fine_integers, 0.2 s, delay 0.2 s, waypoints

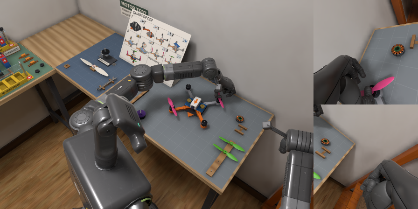R 620 -261 166, 0 1 -100, 96 27 0, 0, tips 21 44 80, 18 48 125, 6 43 74, -10 40 66, -22 39 60. L 723 112 53, 0 0 -100, -90 44 0, 11, tips 18 -28 107, 17 -65 108, 6 -43 74, -10 -40 66, -22 -40 58. Base. Camera -11 -362 935, 37 54 -76, 82 -57 0
61999,-26124,16597,-18912,-24997,-42,0,2067,4446,8010,1758,4768,12451,612,4344,7400,-982,4006,6612,-2232,3891,5956,72288,11184,5264,16592,-26653,-31,1112,1810,-2808,10690,1742,-6517,10785,641,-4323,7371,-973,-4029,6565,-2199,-4034,5797,0,0,0

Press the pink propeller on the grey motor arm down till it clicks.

61994,-26087,16621,-18907,-24999,-57,0,2159,4462,8013,1770,4681,12377,570,4394,7404,-978,3997,6652,-2211,3832,5992,72288,11184,3864,16610,-26667,-20,1039,1802,-2817,10689,1704,-6504,10777,639,-4333,7393,-978,-4008,6618,-2099,-3934,5997,-9,-18,-1
